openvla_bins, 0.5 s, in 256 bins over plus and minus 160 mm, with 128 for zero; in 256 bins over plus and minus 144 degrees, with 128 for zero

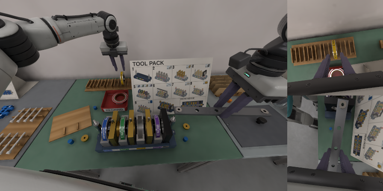R 283 53 348, 0 69 72, 3 -72 69, 32. L -152 -175 616, -1 48 88, 100 -5 4, 37. Base. Head 10 46. Camera 478, 0 -70 -72

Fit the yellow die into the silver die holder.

128 128 128 128 128 128 0 127 146 164 128 128 128 73 128 128 128 128 128
